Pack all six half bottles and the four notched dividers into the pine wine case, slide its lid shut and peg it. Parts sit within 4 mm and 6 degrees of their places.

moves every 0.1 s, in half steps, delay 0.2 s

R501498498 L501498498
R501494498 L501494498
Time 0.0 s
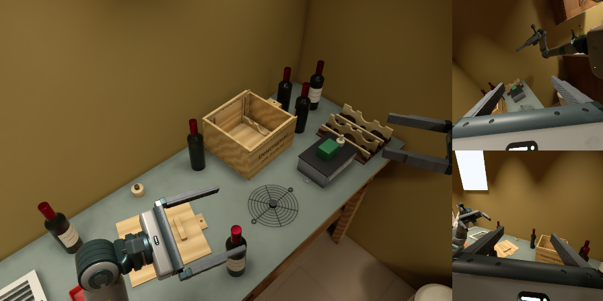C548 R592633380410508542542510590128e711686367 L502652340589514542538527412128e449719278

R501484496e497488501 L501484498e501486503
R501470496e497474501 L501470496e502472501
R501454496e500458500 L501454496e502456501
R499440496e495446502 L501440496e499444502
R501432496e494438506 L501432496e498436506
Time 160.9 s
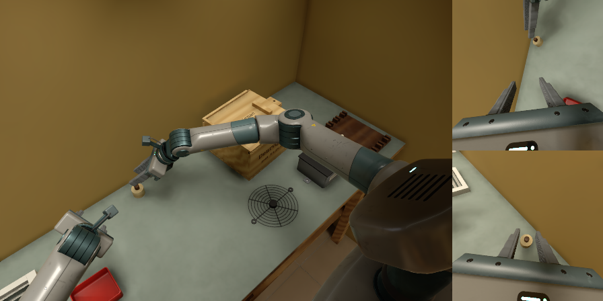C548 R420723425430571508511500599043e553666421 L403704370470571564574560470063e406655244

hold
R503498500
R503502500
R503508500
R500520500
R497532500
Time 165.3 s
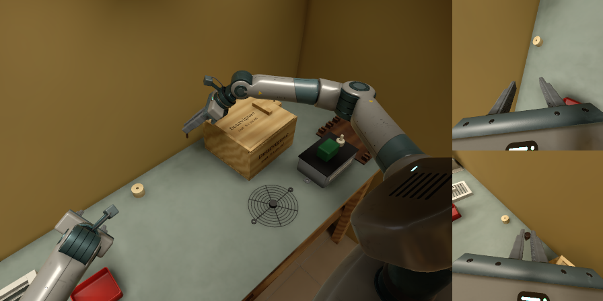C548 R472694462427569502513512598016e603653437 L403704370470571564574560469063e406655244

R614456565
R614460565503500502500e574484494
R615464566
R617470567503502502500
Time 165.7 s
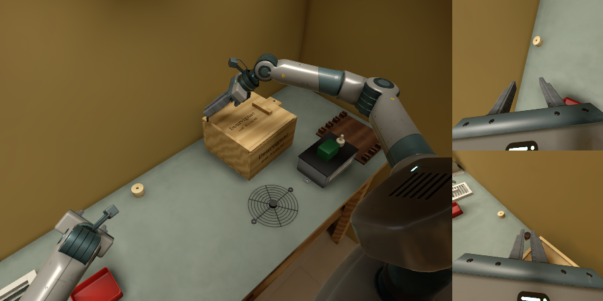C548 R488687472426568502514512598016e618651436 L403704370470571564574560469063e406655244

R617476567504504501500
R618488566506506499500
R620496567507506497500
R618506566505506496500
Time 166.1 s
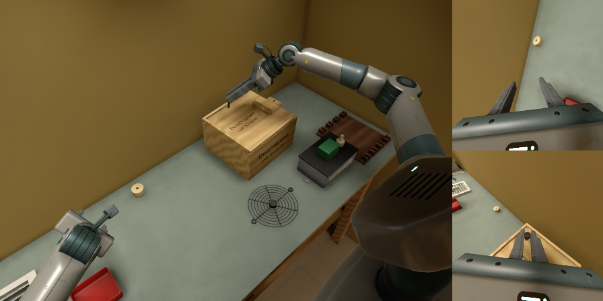C548 R510683485426567505516510598016e631649434 L403704370470571564574560469063e406655244

R617516567506508495500
R614526565506510495500
R612538564509510494500
R602544557509510494500
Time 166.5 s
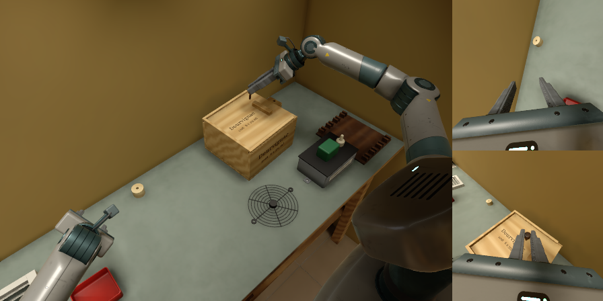C548 R530685497428568511520506598016e640649431 L403704370470571564574560469063e406655244

R588544549507510493500
R565536537505510494500e519498491
R544526524504508495500e511498495
hold
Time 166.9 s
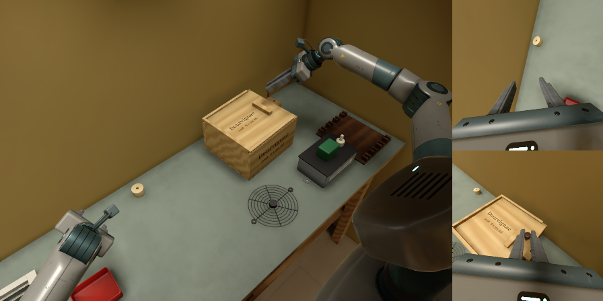C548 R546693506431570518526501597016e647651428 L403704371469571564574560469063e406655244

R509504501
R503498500501500498500
hold
R500496497
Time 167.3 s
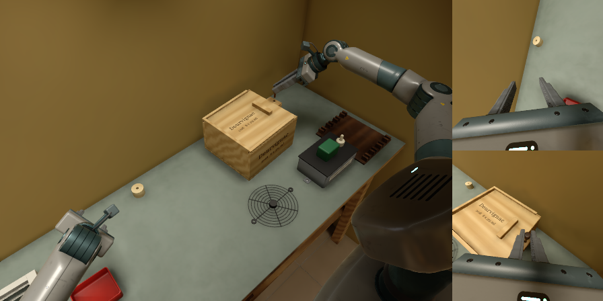C548 R549695508432571520527500596016e648650427 L403704371469571564574560469063e406655244

hold
R500500497
R501504498
R501508498
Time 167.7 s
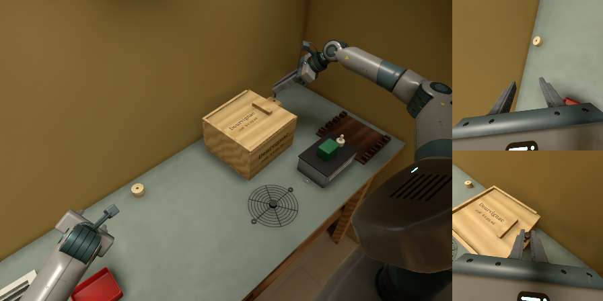C548 R549695508432571520527500596016e648650427 L403704371469571564574560469063e406655244

R501510498
R500512497
R500512497
R501512496
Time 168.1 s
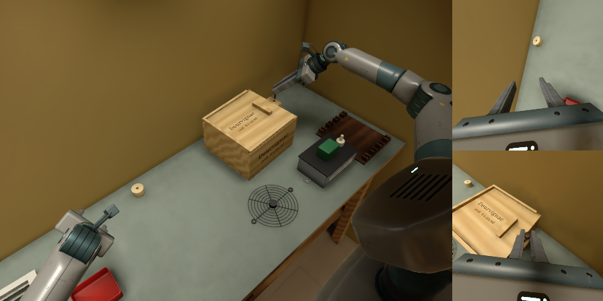C548 R549697508432571520527500596016e648651427 L403704371469571564574560469063e406655244

R501512496
R501512496
R500512497
R501512498
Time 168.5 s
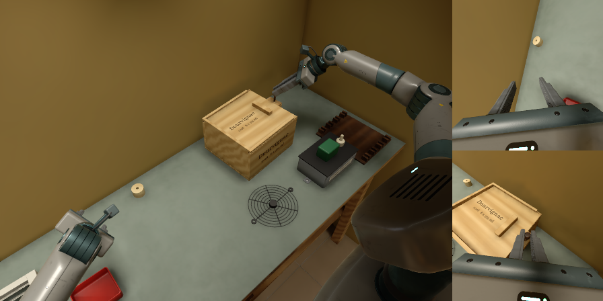C548 R549699508432571520527500596016e648652427 L403704370469571564574560469063e406655244

R501512498
R501512498
R501514498
R501518498
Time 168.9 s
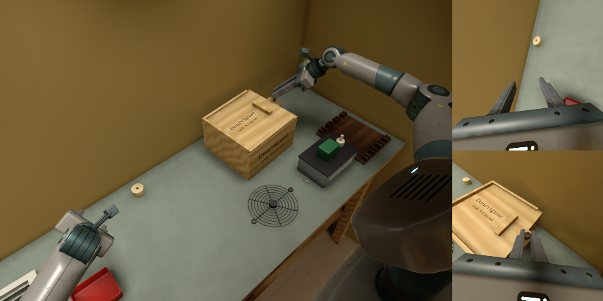C548 R549701508432571519527500596016e648653427 L403704370469571564574560469063e406655244

R501514498
R501512498
R501512498
R501510498
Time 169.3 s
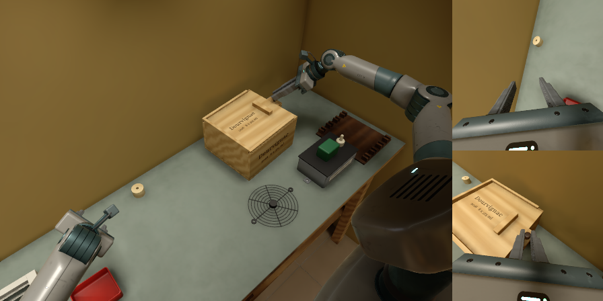C548 R549704508432571519527500596016e647654427 L403704371469571564574560469063e406655244

R501508498
hold
hold
R501498498501500498520
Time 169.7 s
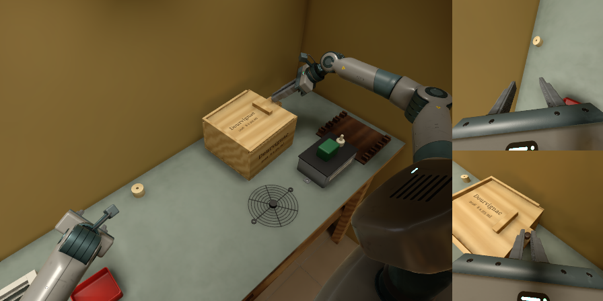C548 R549706508432571519527500596016e647654427 L403704370469571564574560469063e406655244

R501498498500500500500
R503496500
R502490497
R504484495
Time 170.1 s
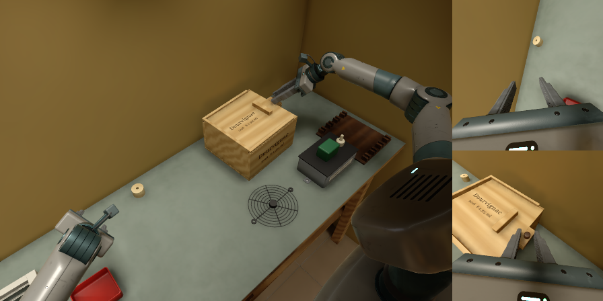C548 R549706508432571519527500596036e647654427 L403704371469571564574560469063e406655244

R507472493
R510458493500500500534
R513440485
R515424479
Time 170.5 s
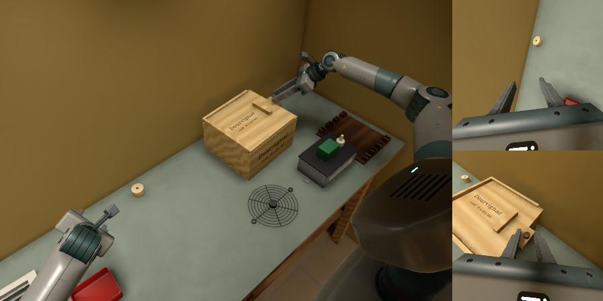C548 R550704508432571519527500596038e648653427 L403704371469571564574560469063e406655244

R516412467
R516404457
R516400450
R513398448
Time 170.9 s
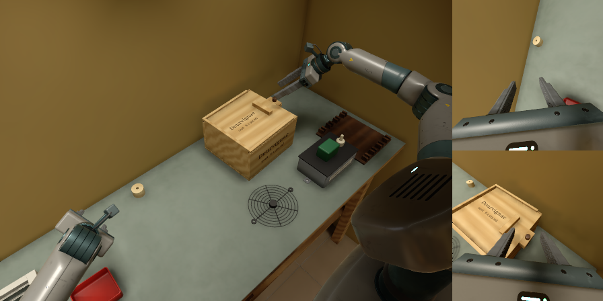C548 R552691504432571520527500596070e653648425 L403704371469571564574560469063e406655244

R514408451
R510422455
R509442467
R505462476
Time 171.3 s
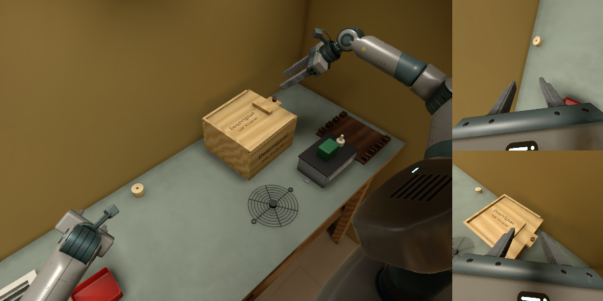C548 R555674495432571520528500596070e659644422 L403704370469571564574560469063e406655244

R502480487
hold
hold
hold
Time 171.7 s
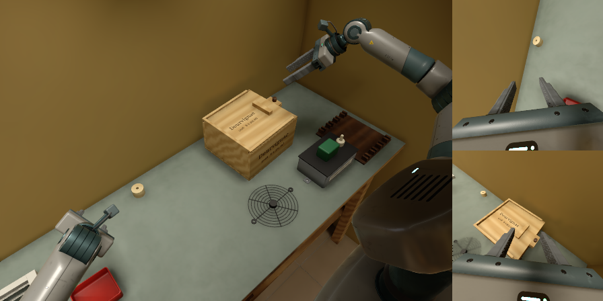C548 R556669493432571519527500596070e660642421 L403704370469571564574560469063e406655244

hold
hold
R499498494
hold
R499496494
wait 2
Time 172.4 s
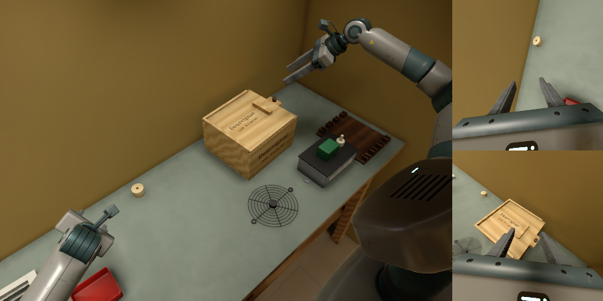C548 R555669493432571519527500596070e660642421 L403704371469571564574560469063e406655244

hold
R500498497
hold
hold
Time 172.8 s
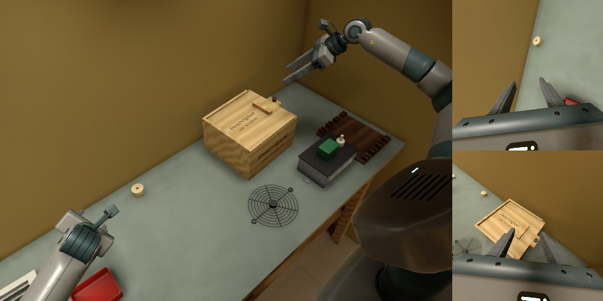C548 R555669492432571519527500596070e660642421 L403704371469571564574560469063e406655244

hold
hold
hold
hold
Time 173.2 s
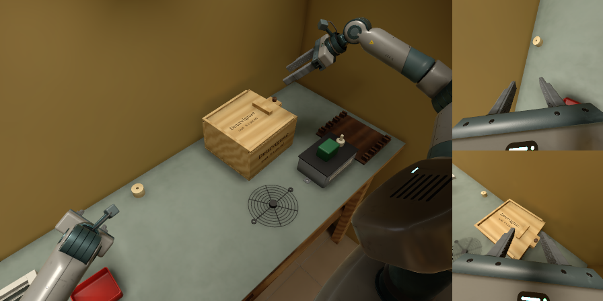C548 R555669493432571519527500596070e660642421 L403704371469571564574560469063e406655244

done
